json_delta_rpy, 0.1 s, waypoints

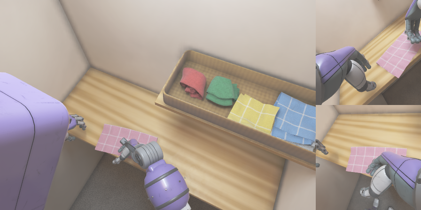R 340 81 875, -52 57 -64, 83 16 -54, 46, tips 15 16 124, 21 77 126, 4 77 125, -13 78 122. L 348 272 896, 13 -3 -99, -97 20 -14, 39, tips 15 -20 124, 21 -74 125, 4 -74 126, -13 -75 122. Base. Camera 183 -213 1748, 42 26 -87, 44 -90 -5

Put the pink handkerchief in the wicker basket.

{"right": {"position": {"x": -0.2, "y": 2.7, "z": -1.4}, "rotation": {"roll": -0.4, "pitch": -2.6, "yaw": 5.1}, "thumb": {"thumb_x": 0.1, "thumb_y": -0.2, "thumb_z": 0.0}, "index": {"index_x": 0.0, "index_y": -0.1, "index_z": 0.0}, "middle": {"middle_x": 0.0, "middle_y": 0.1, "middle_z": 0.0}, "ring": {"ring_x": 0.0, "ring_y": 0.4, "ring_z": 0.0}}, "left": {"position": {"x": 0.2, "y": -0.5, "z": -0.3}, "thumb": {"thumb_x": 0.1, "thumb_y": 0.3, "thumb_z": 0.0}, "index": {"index_x": 0.0, "index_y": -0.1, "index_z": 0.0}, "middle": {"middle_x": 0.0, "middle_y": -0.1, "middle_z": 0.0}, "ring": {"ring_x": 0.0, "ring_y": -0.1, "ring_z": 0.0}}, "base": {"forward": -0.3, "left": 0.0, "turn_left": 0.0}}
